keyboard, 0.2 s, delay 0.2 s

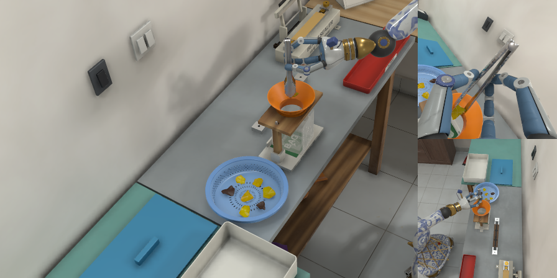R 99 981 1220, -100 8 -2, -2 -7 100, 19, tips 0 -26 147, 10 10 143, -9 10 144. Base. Camera 1330, -9 72 69, 99 12 0

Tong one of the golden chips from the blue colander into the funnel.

> f15 w1 x15
